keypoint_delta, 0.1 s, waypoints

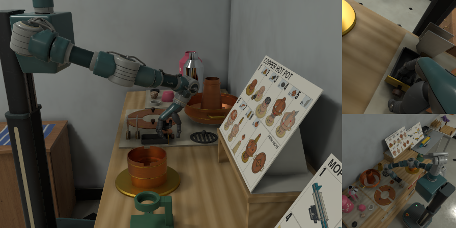R -8 591 1360, 15 96 -22, -99 14 -5, 40, tips 15 20 124, 24 74 125, 6 74 125, -10 40 66, -21 39 60. Base. Camera 623, 0 34 94, 100 1 0

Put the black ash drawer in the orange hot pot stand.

R500500501493500500508498499t500504500i500496500m500496500r500500501l500501499 B500500500
